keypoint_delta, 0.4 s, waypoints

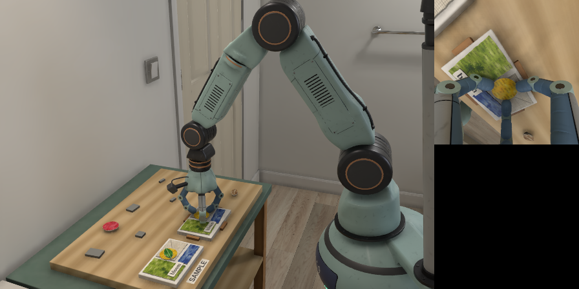R -60 643 1022, -1 100 0, -8 0 100, 37, tips 0 -31 133, 22 12 132, -21 11 132. Base. Camera 683, -1 39 92, 100 3 0

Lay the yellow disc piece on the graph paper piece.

R500502500498501515501501485t500502499i497498498m502499499 B500500500
